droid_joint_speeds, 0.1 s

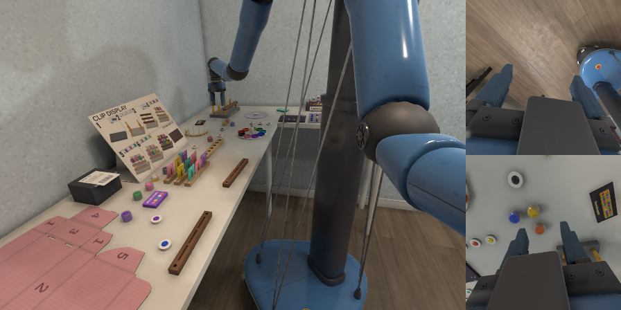R joints 87 34 64 0 -98 -133, 109 -769 141, 1 0 -100, 72 -69 0, 52. L joints 64 27 77 0 -104 -64, 307 676 147, 0 0 -100, 0 -100 0, 94. Torso joints 773. Base. Camera 497 627 473, -28 -86 -43, -94 34 -7

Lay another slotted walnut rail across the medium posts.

[-0.17, -0.42, 0.67, 0.00, -0.25, 0.17, 0.44, 0.00, -0.02, 0.04, 0.00, -0.02, 0.00, 0.00, 0.000, 0.000, 0.000, 0.00]
